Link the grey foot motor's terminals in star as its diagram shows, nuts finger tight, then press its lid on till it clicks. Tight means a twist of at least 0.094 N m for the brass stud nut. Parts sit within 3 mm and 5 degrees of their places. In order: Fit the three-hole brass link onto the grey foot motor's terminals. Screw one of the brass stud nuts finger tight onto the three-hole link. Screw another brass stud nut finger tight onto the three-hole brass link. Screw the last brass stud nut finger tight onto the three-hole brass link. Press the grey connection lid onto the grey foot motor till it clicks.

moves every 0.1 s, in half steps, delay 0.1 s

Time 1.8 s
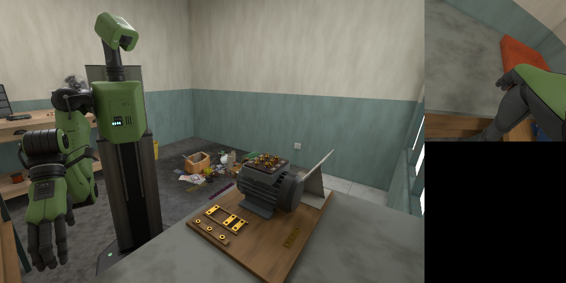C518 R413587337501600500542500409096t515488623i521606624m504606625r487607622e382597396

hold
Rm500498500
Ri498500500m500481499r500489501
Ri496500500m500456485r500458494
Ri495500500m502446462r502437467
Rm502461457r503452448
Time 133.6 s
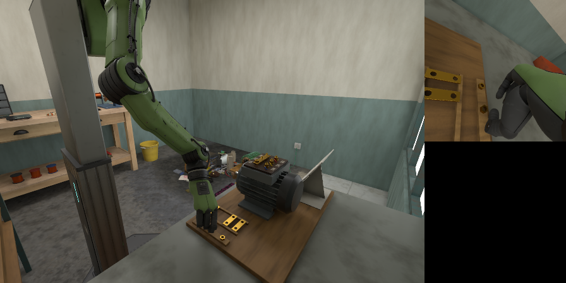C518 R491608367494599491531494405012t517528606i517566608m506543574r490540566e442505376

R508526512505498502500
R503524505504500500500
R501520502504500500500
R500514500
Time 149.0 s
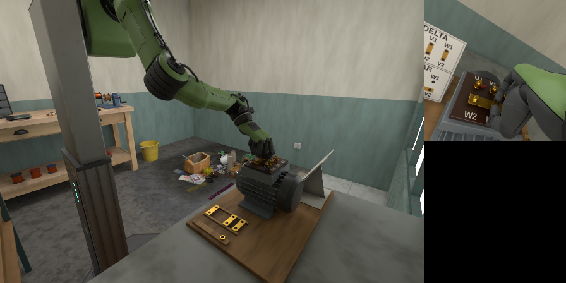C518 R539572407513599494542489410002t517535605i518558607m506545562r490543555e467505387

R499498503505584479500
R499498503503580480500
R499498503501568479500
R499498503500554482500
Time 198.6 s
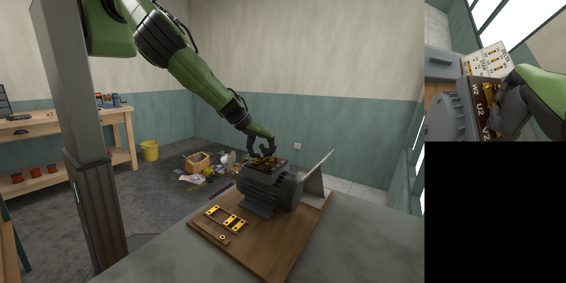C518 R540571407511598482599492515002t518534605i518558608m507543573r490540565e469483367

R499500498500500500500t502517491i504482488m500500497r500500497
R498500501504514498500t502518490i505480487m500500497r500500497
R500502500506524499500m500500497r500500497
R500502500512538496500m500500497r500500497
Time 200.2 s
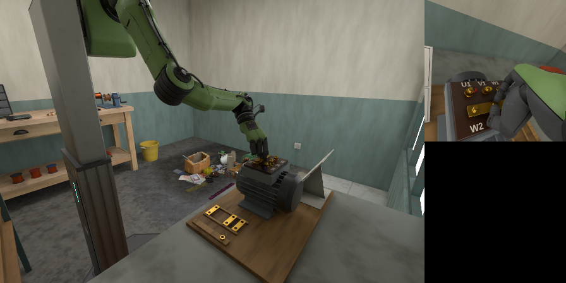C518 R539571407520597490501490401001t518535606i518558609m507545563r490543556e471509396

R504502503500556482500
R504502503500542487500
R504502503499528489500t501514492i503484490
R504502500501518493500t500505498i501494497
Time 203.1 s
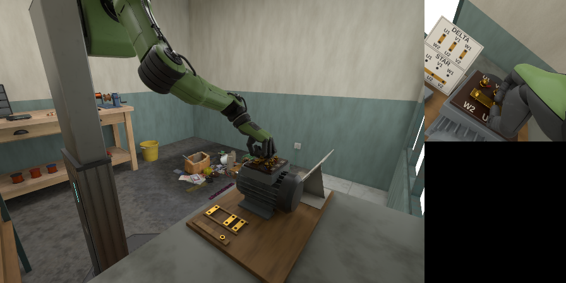C518 R539571407509599493577488437001t518535607i518559609m506543574r490540566e466498378

Rm500500498r500500498
Ri500496498m500500497
Rt500504499r500500498
R498502501500502500500i501495498m500500498
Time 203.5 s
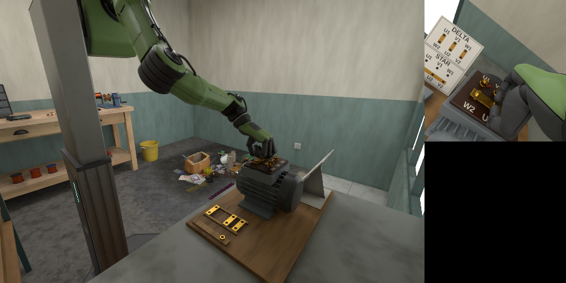C518 R539572407509599493577488437002t517534606i518558608m506543571r490540564e466498378

Rt501505498i501494497r500501498
R500502500500502500500m500500498
R500502500500504500500
R498502501502508499500t501506497i501492496r500500499
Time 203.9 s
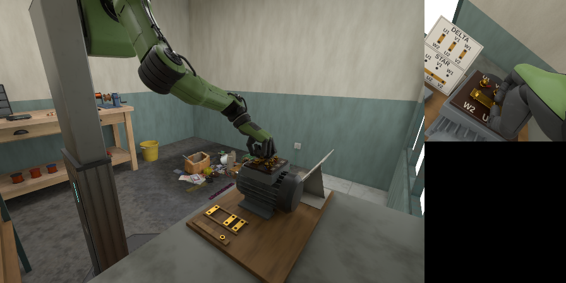C518 R539572407509599493576488436001t517534606i518558608m506543569r490541562e466499378

R498502501502512499500
R498502501502516499500t501508496i502491495m500500499r500500499
R498500501504518498500
R498500501503522496500
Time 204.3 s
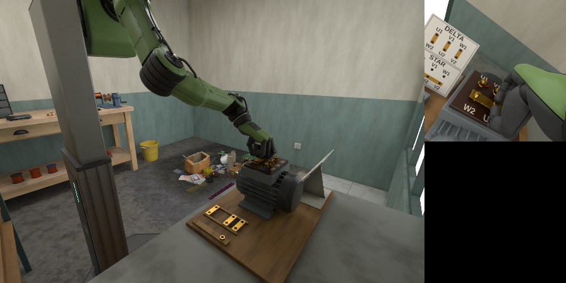C518 R539572407510599493570488430001t517535606i518558608m506543569r490541561e466500380

R499500503503524496500t502509496i502489495m500501499r500500499
R499500503503524496500t502510495i502489494
R499500503503524496500
R501502502503524496500t502511494i501488493m500500499r500501499
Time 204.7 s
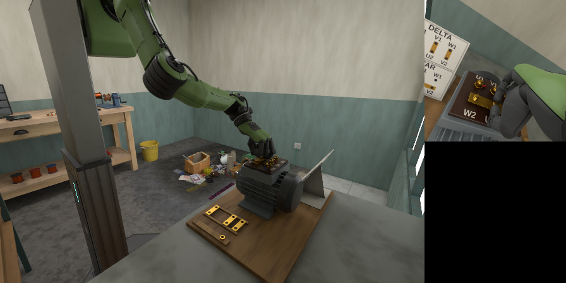C518 R539572407511599494557489418001t518535606i520558608m506544567r490541560e466503384

R501502502503526496500
R501500502504528494500t502512493i501487492m500500499r500500499
R501500502504530494500
R501500502504530494500t503514493i502486492m500500499r500500499
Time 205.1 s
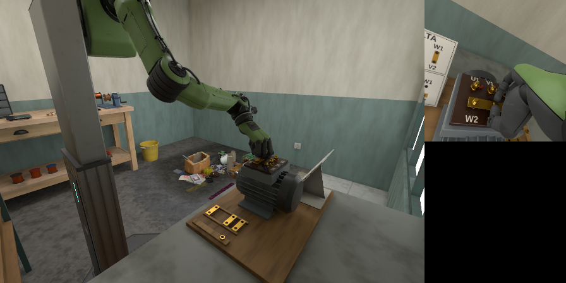C518 R539572407513599494540489409002t517534606i518558608m507544566r490542559e468505388

R499500503504532494500
R501500502503536492500t503515492i503485491m500500499r500501499
R501502502503536492500t502512494i503488493
R501502502502524495500t500504498i500496498
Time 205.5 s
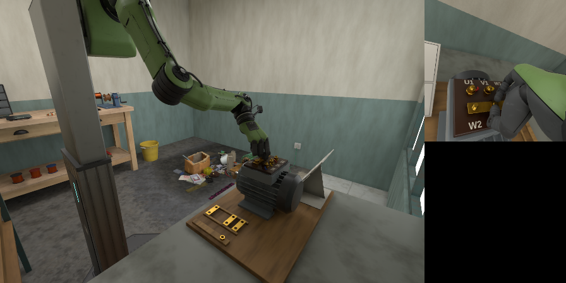C518 R539572407517598492517489402001t518535606i521558608m507544565r490543558e469508393

R504500503501506497500t500499500i498501500m500500501r500499501
R503500501499494503500t500497500i497502500
R499498498497488504500t500495501i499503500
R495494496496474506500t500495500i499505500
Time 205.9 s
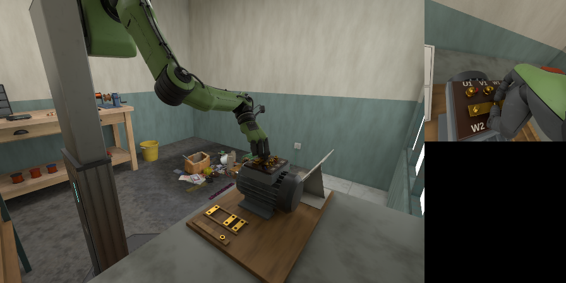C518 R539572407516598492517489402005t517532606i519560608m507544566r490542559e469508393

R492490493495460507500t500496500i498506500m500499503r500499503
R489490492493452508500i499504500m500499505r500499505
R492492493493450508500m500500506r500499505
R496496496495460507500r500500504
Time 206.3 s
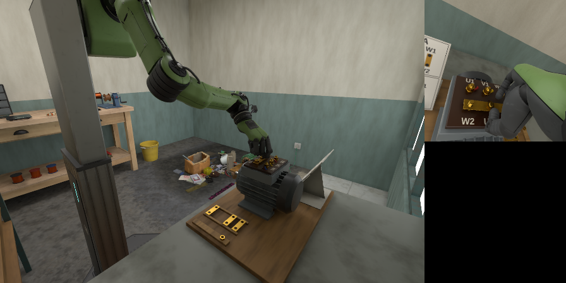C518 R537570406513599492547487413011t517529606i517566608m507543571r490540563e467503384

R496498497496474505500m500500503
R498498501498488501500
hold
R498500501500500500500
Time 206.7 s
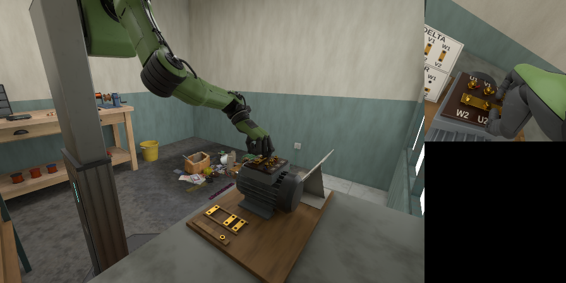C518 R537569406512599492558486420011t517529606i517566608m507543574r490541566e466501380

hold
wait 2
R504502503499488503500t500501500i500498499
R506502504497476504500t501504499i501495498m500500498r500500499
R512502505496462506500t500501500i500498499m499500500r500499500
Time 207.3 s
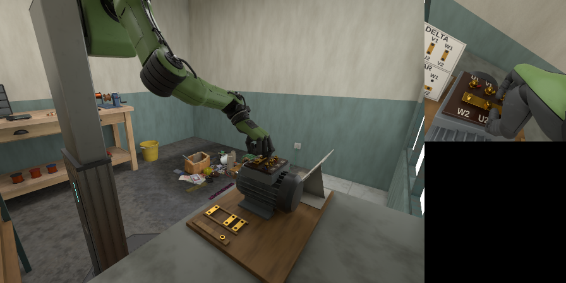C518 R537570406511599492562487423010t517529606i518565607m507543574r490541565e466500380

R513504507495452507500t500504499i500497499m500500499r500500499
R510506506493446508500t500499501i500502501m500500501r500500501
R504506503492446506500t500502501i500497501
R500506500492456506500t500503501i500496501
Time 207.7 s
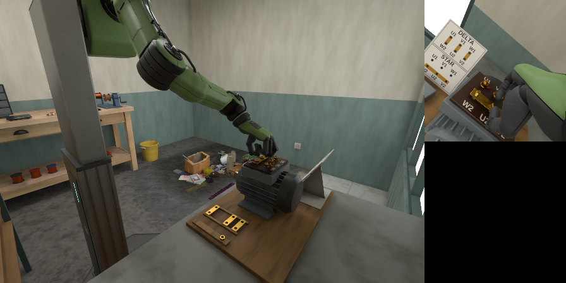C518 R539571407509599491587488452006t518531606i518563608m506543574r490540566e466494374

R500506500494468505500t500504500
R501504502497482504500t500503500i501495500
R500502500t500501500i501495500
R500502500t500501498i500497498
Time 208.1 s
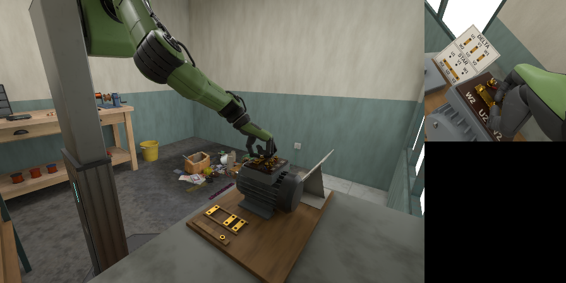C518 R539571407508599489594488467001t518535607i519558609m506543574r490540566e466492372

Rt501508495i502491494m500500498r500500498
R500502500500502500500t501507496m500500497r500500497
Rt501509496i502490495m500500497r500500497
R500500500502502499500t501510496m500500497r500500497
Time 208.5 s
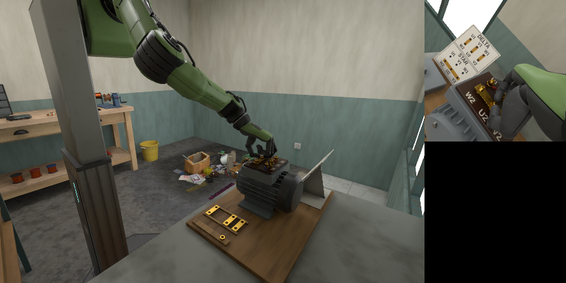C518 R539572407508599489594489467001t518535606i519558608m506543571r490540563e466492372

Rt501510495i501489494m500500497r500500497
R500500500500502500500t501511495i501488494
R500502500500504500500t502511494i502488493m500501498r500501498
R500502500502508499500
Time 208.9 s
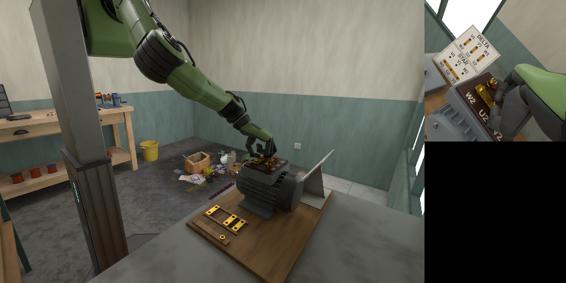C518 R539572407508599490593488465001t517535606i518558608m506544568r490541560e466492372

R500502500502512499500t502513493i503486492m500501498r500501499
R500502500502516499500
R498502501504520498500
R498502501505522497500t502514492i503485491m500500499r500500499
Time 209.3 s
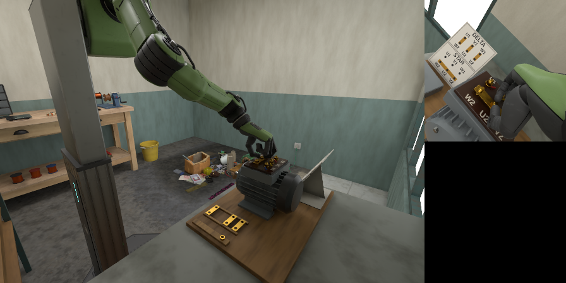C518 R539572407508599491589488456002t517535606i518558608m506544566r490542559e466494374

R500502500505524497500
R498502501504524498500t502515492i503484490m500500499r500501498
R498502501504526498500t503516491i503483489
R498502501504526498500
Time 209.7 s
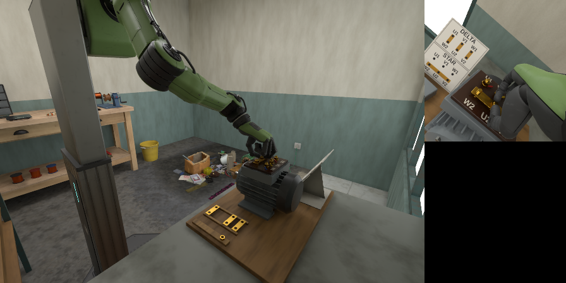C518 R539572407509599492580488442001t517535606i519559608m506544565r490543557e466497377

R500502500505526497500
R500502500504526495500t503517490i504482488m500500499
R498502501504528495500
R500502500504532495500t503518489i504481487m500500498r500500499
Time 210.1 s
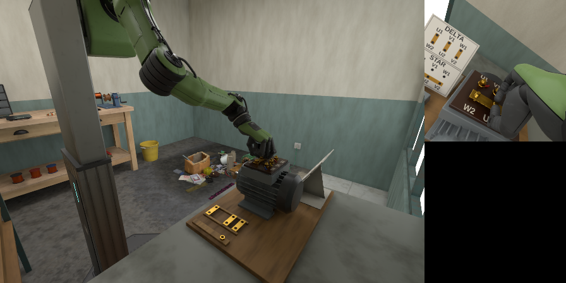C518 R539572407510599493570488430002t517535606i518559608m506545564r490543557e466500380

R501502502504534495500
R499502503504536495500
R499502503504536495500t503514492i503485491
R501502502503524496500t501505498i501494498
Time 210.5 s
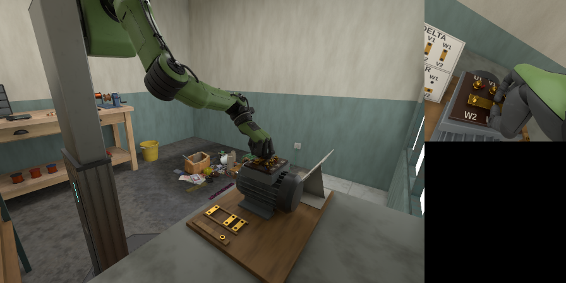C518 R539572407512599494549489413002t517535606i518559608m506544563r490543556e467504386

R500502500501508497500t500499500i500501500
R500500500500498500500t500497500i500502500
R499498498498496501500t500496501i500503500
R496494497498492501500t500495500i500505500
